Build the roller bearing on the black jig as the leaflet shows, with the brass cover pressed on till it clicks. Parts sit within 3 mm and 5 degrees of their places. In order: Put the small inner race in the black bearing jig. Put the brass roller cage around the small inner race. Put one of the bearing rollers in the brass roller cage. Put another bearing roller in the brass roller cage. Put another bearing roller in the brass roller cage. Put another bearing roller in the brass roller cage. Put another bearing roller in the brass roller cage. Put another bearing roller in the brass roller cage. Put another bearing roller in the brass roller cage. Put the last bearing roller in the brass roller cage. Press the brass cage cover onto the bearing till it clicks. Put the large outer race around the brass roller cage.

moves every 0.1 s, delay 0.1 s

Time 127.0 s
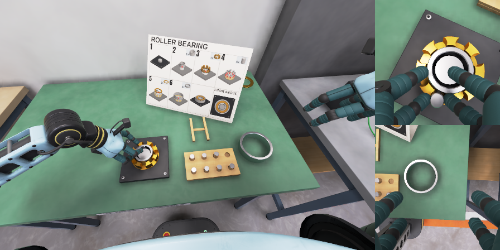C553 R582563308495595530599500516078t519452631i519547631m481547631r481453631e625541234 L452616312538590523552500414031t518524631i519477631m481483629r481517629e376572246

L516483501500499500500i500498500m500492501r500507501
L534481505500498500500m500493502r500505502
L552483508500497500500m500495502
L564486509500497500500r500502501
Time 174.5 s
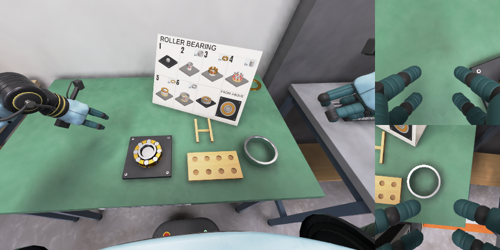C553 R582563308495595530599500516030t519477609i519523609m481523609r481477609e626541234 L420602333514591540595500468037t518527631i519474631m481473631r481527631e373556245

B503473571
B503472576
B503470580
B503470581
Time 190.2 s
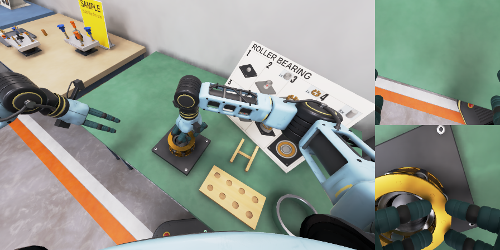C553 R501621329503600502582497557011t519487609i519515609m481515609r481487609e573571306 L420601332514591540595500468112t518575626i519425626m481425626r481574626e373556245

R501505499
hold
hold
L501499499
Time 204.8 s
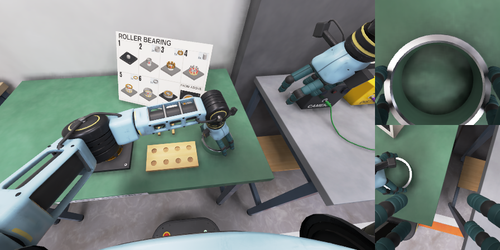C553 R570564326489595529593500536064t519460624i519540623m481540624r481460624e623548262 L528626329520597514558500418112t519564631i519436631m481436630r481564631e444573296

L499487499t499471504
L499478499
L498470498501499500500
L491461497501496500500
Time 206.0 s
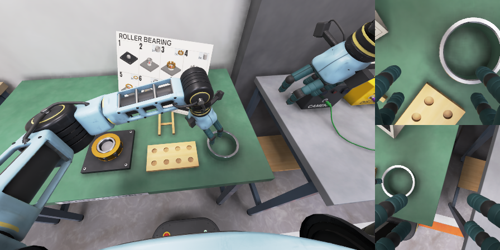C553 R570564326489595529593500536064t519460624i519540623m481540624r481460624e623548262 L514608328518597517568500426089t518553631i519448631m481448631r481552632e431566298

L499499499
hold
L500500498t500509500i500491500m500491500r500509500
L507501497500503500500t500521495i500479495m500479495r500521495
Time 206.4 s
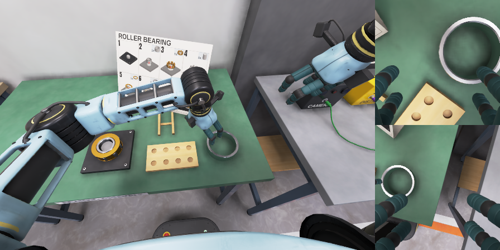C553 R570564326489595529593500536064t519460624i519540623m481540624r481460624e623548262 L514608328518597516568500426094t518555631i519445631m481446631r481555631e431566298

L518502495500506500500t500520494i500480494m500479494r500520494
L532505492500510500500t500512495i500486495m500486495r500514495
L542509489500514500500
L543518489501516499500
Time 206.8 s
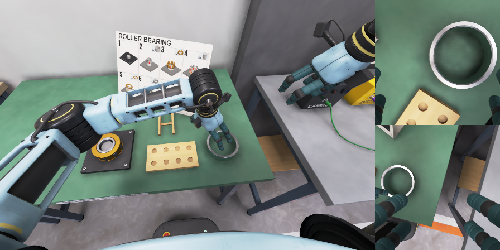C553 R570564326489595529593500536064t519460624i519540623m481540624r481460624e623548262 L522609326518597514561500421112t518575626i519426626m481426626r481574626e439566298

L537524490501516499500
L523527493501513499500
L512523496500509499500
L504515498500506499500
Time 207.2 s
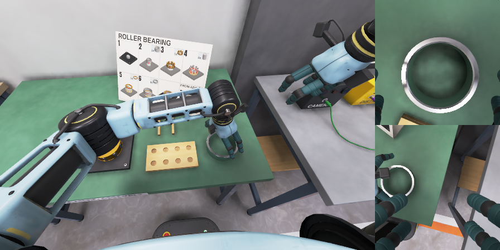C553 R570564326489595529593500536064t519460624i519540623m481540624r481460624e622548262 L532617323521597511548500412112t518575626i519425626m481426626r481575626e446568297

hold
hold
L499500498
hold
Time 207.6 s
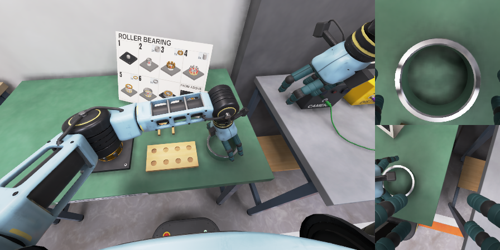C553 R570564326489595529593500536064t519460624i519540623m481540624r481460624e623548262 L532619323521597511545500411112t518575626i519425626m481426626r481575626e447569297

hold
L499503499
L499507499
L499513498
L499517498501499500500
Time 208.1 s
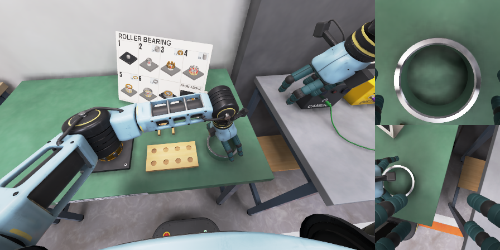C553 R570564326489595529593500536064t519460624i519540623m481540624r481460624e623548262 L532620323522597511545500411112t518575626i519425626m481426626r481575626e447569297

L499517498
L499513499
L499508499
hold
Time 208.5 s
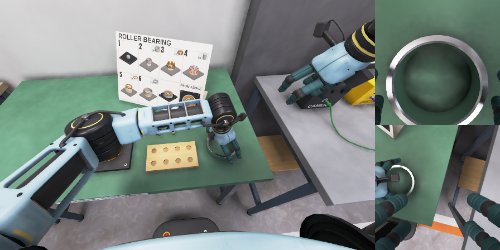C553 R570564326489595529593500536064t519460624i519540623m481540624r481460624e623548262 L532625323521597512546500411112t518575626i519425626m481426626r481575626e447572296

hold
hold
L499500499t500499501i500502501m500501501r500498501
L499501499t500490505i500512505m500511505r500489505
Lt500489505
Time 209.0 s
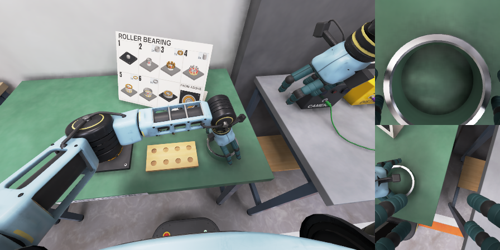C553 R570564326489595529593500536064t519460624i519540623m481540624r481460624e623548262 L532626323521597512546501411112t518574626i519426626m481426626r481574626e447572296

Lt500490504i500510504m500511504r500490504
Lt500493502i500504502m500504502r500492502
Lt500488504i500518505m500517505r500483505
Lt500479505i500534506m500533506r500469506
L499499499t500471505i500547504m500546504r500457504
L499494499
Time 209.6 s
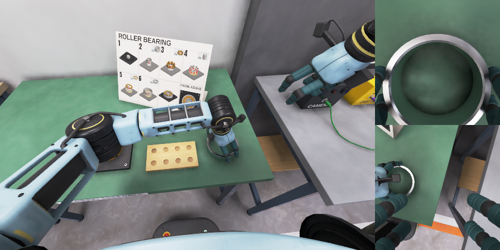C553 R570564326489595529593500536064t519460624i519540623m481540624r481460624e623548262 L532626323521597512546501411112t519564631i519435630m481435630r481564631e447572296

L499487499
L499479499i500544503
L498471499500499499500
L492463498500496500500
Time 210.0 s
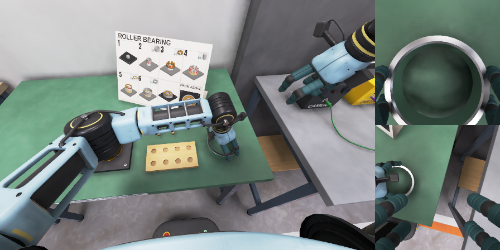C553 R570564326489595529593500536064t519460624i519540623m481540624r481460624e623548261 L532622323522597512546500411098t520560632i519446633m481435630r481562631e446570296

L484459498500492500500i500530501r500458502e489489504
L471464498499489501500t500485497i500521493m500536493r500465493e479490504
L459471498499488500500t500515496i500473497m500477496r500523496e466495502
L457482498499490500500
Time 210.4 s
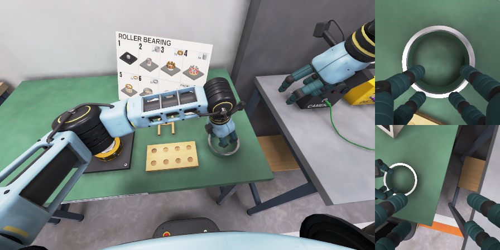C553 R570564326489595529593500536064t519460624i519540623m481540624r481460624e622548262 L525610323521597514555500416043t519535633i519476632m481477632r481523632e439567298

L468490497
L483496498500497501500
L494499498
hold
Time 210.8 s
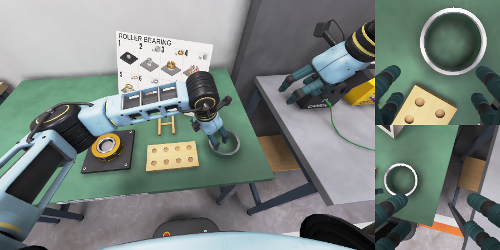C553 R570564326489595529593500536064t519460624i519540623m481540624r481460624e623548262 L518608323520597515559500419088t519552631i519448632m481448631r481552631e433566298

hold
hold
L504500500500502500500t500503500i500497500m500497500r500503500
L513501501500504500500t500515499i500485499m500485499r500515499
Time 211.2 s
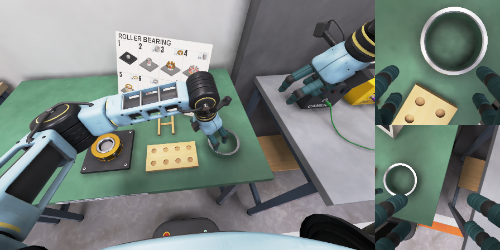C553 R570564326489595529593500536064t519460624i519540623m481540624r481460624e623548262 L518608323519597515559500420090t519553631i519447632m481447631r481553631e433566298

L528505504500508500500t500522495i500478495m500478495r500522495
L539510507500511500500i500482494
L540518507500513499500
L534524506500514499500
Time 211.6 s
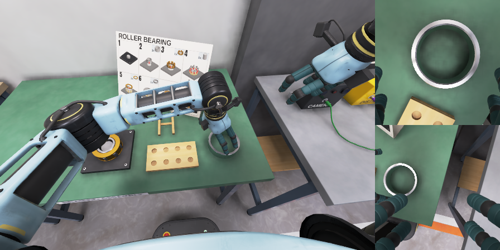C553 R570564326489595529593500536064t519460624i519540623m481540624r481460624e623548262 L527610324520597512552500415112t519574627i519428627m481427627r481573627e440566298

L521526503501512499500
L510523501501509499500
L503515500
L501508499501503499500
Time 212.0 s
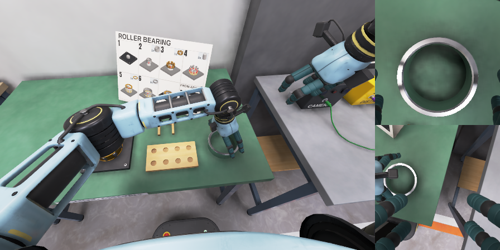C553 R570564326489595529593500536064t519460624i519540623m481540624r481460624e623548262 L534618326522597509541500409112t519575626i519425626m481425626r481575626e449568297

hold
hold
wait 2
L499504499
L499509499
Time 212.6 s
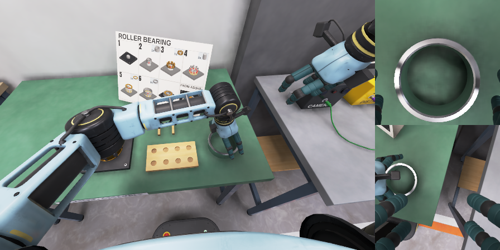C553 R570564326489595529593500536064t519460624i519540623m481540624r481460624e623548262 L534619326522597510539500408112t519575626i519425626m481425626r481575626e449568297

L499514499
L499517499
L499516499
L499512499
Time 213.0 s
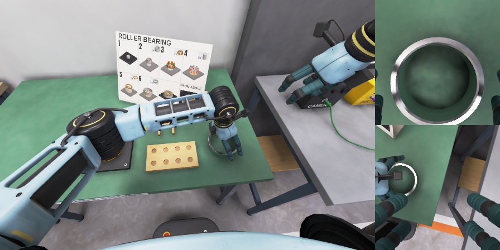C553 R570564326489595529593500536064t519460624i519540623m481540624r481460624e623548262 L534624326522597510539500408112t519575626i519425626m481425626r481575626e449570296

L499507499
L499503499
hold
hold
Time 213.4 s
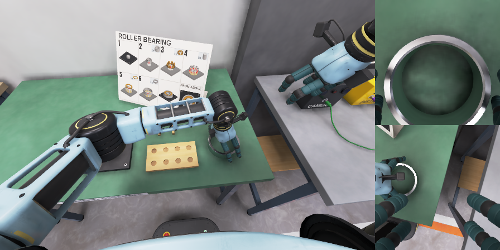C553 R570564326489595529593500536064t519460624i519540623m481540624r481460624e623548262 L534626326522597510539500408112t519575626i519425626m481425626r481575626e449571296

hold
L499500499t500485505i500512506m500515505r500486505
hold
Li500511504r500488504
L499500499t500498501i500510501m500504501r500496501
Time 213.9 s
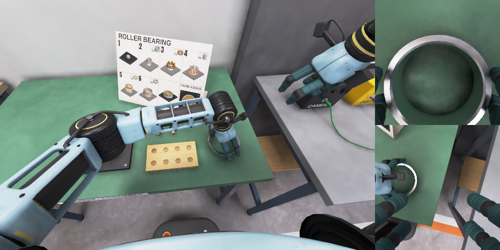C553 R570564326489595529593500536064t519460624i519540623m481540624r481460624e623548262 L534626326522597510539500408112t519565630i519433630m481434630r481566630e449571296

Lt500488504i500515505m500518505r500484505
Lt500478505i500529507m500533506r500468506
Lt500469504i500542505m500545504r500455504
L499500499
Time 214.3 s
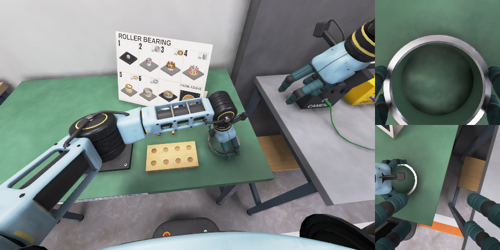C553 R570564326489595529593500536064t519460624i519540623m481540624r481460624e623548262 L534626326522597510539500408112t519564631i519435631m481435630r481565630e449571296

L499494500i500542504
L499487500i500543504
L499479500499499500500
L498471498500498500500
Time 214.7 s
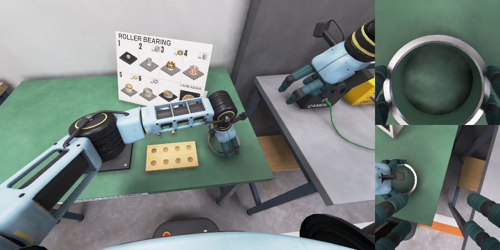C553 R570564326489595529593500536064t519460624i519540623m481540624r481460624e623548262 L534625326522597510539500408111t520562631i519436631m481435630r481564631e449570296

L492462497500495500500
L483456496500491500500i500540502m500542502e486487505
L469462497500489500500t499492500i500520498r500458502
L457472497499487501500t500515497i500477496m500486496r500512496
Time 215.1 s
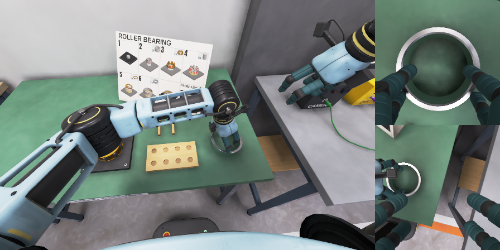C553 R570564326489595529593500536064t519460624i519540623m481540624r481460624e623548262 L531613326522597511545500411045t519535634i519475635m481470635r481531635e444566298

L455484497499489501500t500518497i500470496m500473497r500526497
L467491497r500525497
hold
hold
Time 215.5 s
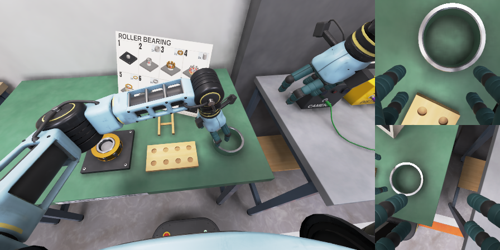C553 R570564326489595529593500536064t519460624i519540623m481540624r481460624e623548262 L520608325521597513554500416083t519551631i519452632m481452632r481548632e435566298

hold
hold
hold
R497495494501500500500 L506500500500502500500t500503500i500498500m500497500r500503500
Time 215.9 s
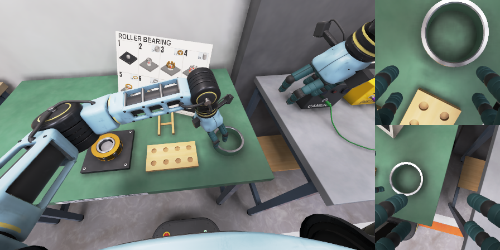C553 R570564326489595529593500536064t519460624i519540623m481540624r481460624e623548262 L519608325520597513555500416089t519553631i519447631m481448631r481552631e434566298

R495489487502500501500 L515502502500504500500t500514499i500486499m500485499r500515499
R491480475504500502500 L532506505500508500500t500522495i500478495m500478495r500522495
R488472464506500502500 L545511507501512500500
R484468456507500503500 L548519508501514499500
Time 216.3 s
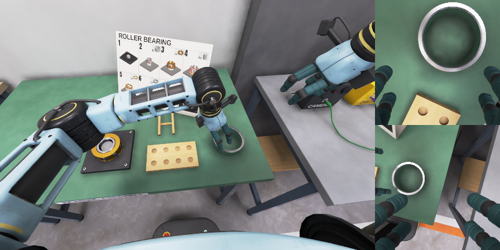C553 R569560322488594532593500536064t519460624i519540623m481540624r481460624e624546258 L525609326521597511550499414112t519570629i519432629m481432629r481568629e443565298

R483467454507500503500 L543526507501515499500
R485473460505500502500 L528528504501513499500
R488481470504499502500 L515526502502510499500m500499499r500501499
R492489483 L505517501
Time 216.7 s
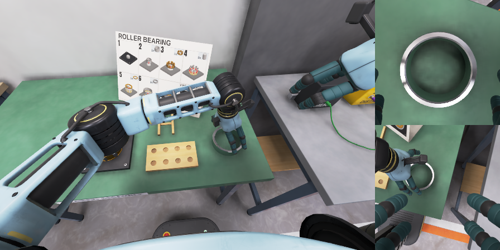C553 R564550309486591539593499536064t519460624i519540623m481540624r481460624e624544255 L538617328522597508536499407112t519575626i519425626m481425627r481575626e454566297

L501510500
hold
R499499498499500500500
hold
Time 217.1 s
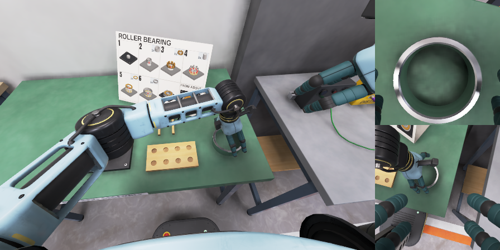C553 R563549306484590540593500537064t519460624i519540623m481540624r481460624e624544254 L539620329523597508533500406112t519575626i519425626m481425626r481575626e455567296

L499499499
hold
L499501499
L499506499
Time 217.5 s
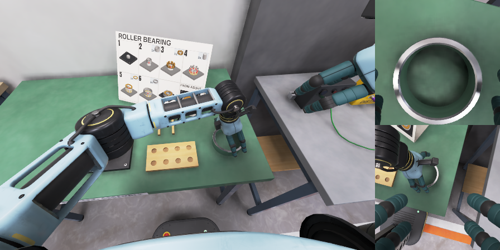C553 R563549306485591539593500536064t519460624i519540623m481540624r481460624e624544254 L539620329523597508533500406112t519575626i519425626m481425626r481575626e454568296

L499512499
L499516499499500500500
L499517499
L499514499
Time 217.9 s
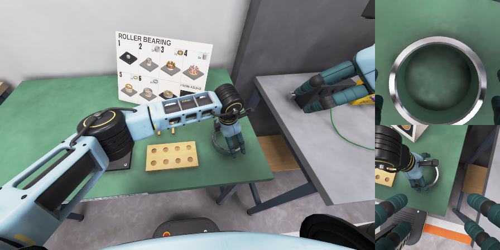C553 R563549306485591539593500536064t519460624i519540623m481540624r481460624e624544254 L539624329523597508533500406112t519575626i519425626m481425626r481575626e455569296

L500509498
hold
hold
L499500499
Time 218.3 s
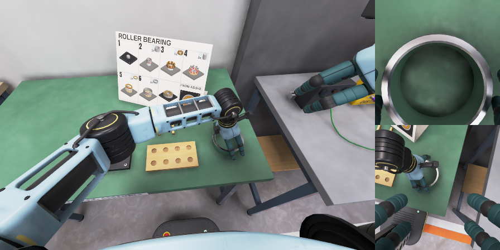C553 R563549306485591539593500536064t519460624i519540623m481540624r481460624e624544254 L539627329523597507533499406112t519575626i519425626m481425626r481575626e455570295

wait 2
L499500499t500486505i500512505m500513505r500488505
hold
Li500511504
L499500499t500496502i500505502m500507503r500493503
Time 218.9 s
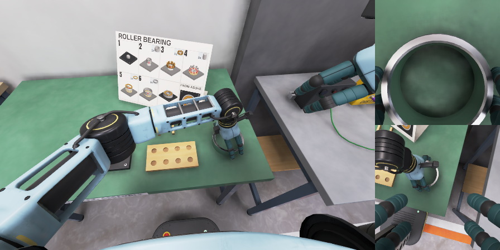C553 R563549306485591539593500536064t519460624i519540623m481540624r481460624e624544254 L539627329523597507533499406112t519566630i519432629m481431629r481569629e455570295

Lt500483504i500525506m500527506r500474506
Lt500468505i500546505m500548505r500453505
Lt500458503i500562499m500563499r500438499
Lt499459503
hold
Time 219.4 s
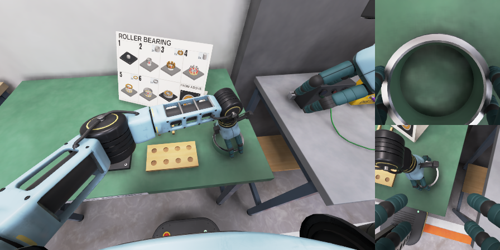C553 R563549306485591539593500536064t519460624i519540623m481540624r481460624e624544254 L539627329523597507533500406112t520563630i519434630m481435630r481563630e456570295

Lr500442498
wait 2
L499498500
L499494500
L499489500
L499484499
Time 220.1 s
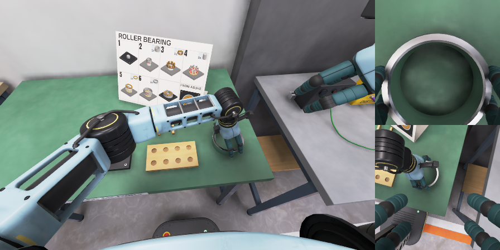C553 R563549306485591539593500536064t519460624i519540623m481540624r481460624e624544254 L539626329522597507533500406112t520563630i519435630m481435630r481563630e455570295

L499480498
L499481497
L499483498
hold
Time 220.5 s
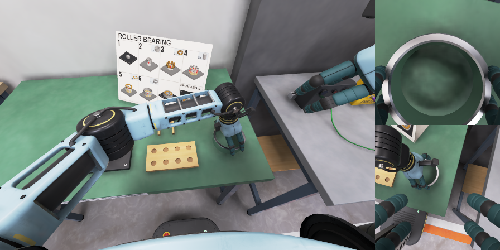C553 R563548306485591539593500536064t519460624i519540623m481540624r481460624e624544254 L539622328523597507533499406112t520563630i519435630m481436630r481563630e455568296

hold
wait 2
Lt499460502i501561498m501560498r501443498
L498493498
L497485498501498499500
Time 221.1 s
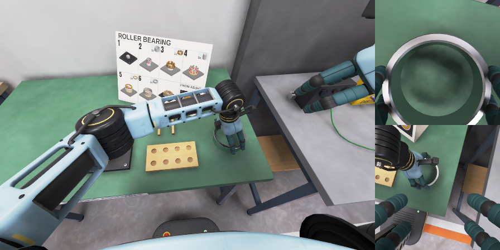C553 R563549306485591539593500536064t519460624i519540623m481540624r481460624e624544254 L539620329523597507533499406112t520563630i519435630m481436630r481563631e455567296

L490475497501494499500
L479465496501490500500e481492506
L465464495500487500500t498460502i501561498m501561498r501444498
L453471495500487500500
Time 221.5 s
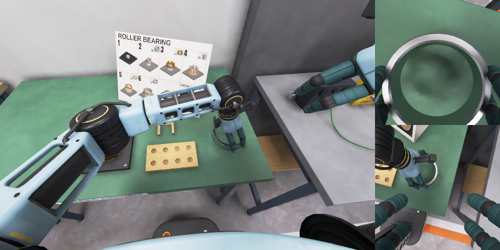C553 R563549306484591539593500536064t519460624i519540623m481540624r481460624e624544254 L535613328523597510539500408112t520563630i519435630m481436630r481563631e448565297

L445480494500487500500
L441487494500487500500
L439491493499488500500i501561498m501561498r501444498
L439493493499488500500i501561498m501561498r501444498
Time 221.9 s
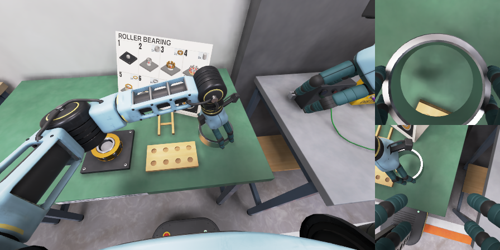C553 R563548306484591539593500537064t519460624i519540623m481540624r481460624e624544254 L519607327522597514553500415112t520563630i519435630m481436630r481563631e432565298

L438495492499488501500i501561498m501561498r501444498
L438495493500488501500i501561498m501561498r501444499
L438496493500488501500i501561498m501561498r501444499
L439497493500489501500i501561498m501561498r501444499
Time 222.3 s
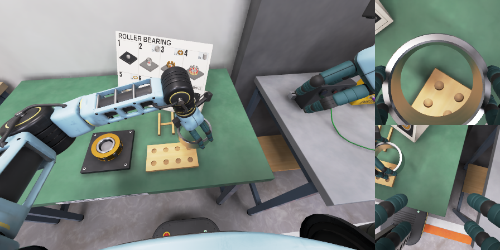C553 R563548306484591539593500536064t519460624i519540623m481540624r481460624e625544253 L502606325520597516562500422112t520563630i519435630m481436630r481563631e419566295

L439498493499489501500t498459502i502561498m501561498r502445499
L439499493499488501500i502561498m502561498r502445499
L438499493500488500500i502561498m502561498r502445499
L438500492500487500500i502561498m502561498r502445499
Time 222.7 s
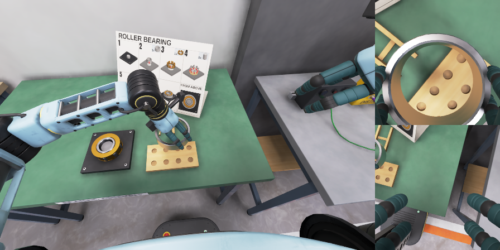C553 R563548306484591539593500536064t519460624i519540623m481540624r481460624e625544253 L483606324518597518571500430112t520563630i519435630m481435630r481563631e403566287

L438500492500487500500i502561498m502561498r502445499
L439501492500487501500i502561498m502561498r502445499
L439501493500487501500i502561498m502561498r502445499
L439502493500487501500i502561498m502561498r502445499
